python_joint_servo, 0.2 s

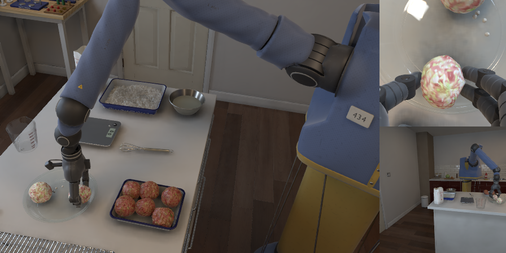R joints -40 121 -4 96 -39 17 -104, 606 -759 945, 1 0 -100, -77 -64 -1, 55, tips 0 -39 177, 15 37 178, -15 38 178. Torso joints 806. Base. Camera 1088 -60 1890, -67 -40 -62, -55 83 6
arm.servo_j([-0.701, 2.109, -0.078, 1.684, -0.678, 0.304, -1.815])
arm.gripper.move(0.055)
arm.move_thumb(0.000, -0.039, 0.177)
arm.move_index(0.015, 0.037, 0.178)
arm.move_middle(-0.015, 0.038, 0.178)
torso.move(0.806)
base.move(0.000, 0.000, 0.000)

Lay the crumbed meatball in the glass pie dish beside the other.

arm.servo_j([-0.700, 2.109, -0.078, 1.684, -0.679, 0.304, -1.815])
arm.gripper.move(0.071)
arm.move_thumb(0.000, -0.049, 0.177)
arm.move_index(0.015, 0.047, 0.178)
arm.move_middle(-0.015, 0.048, 0.178)
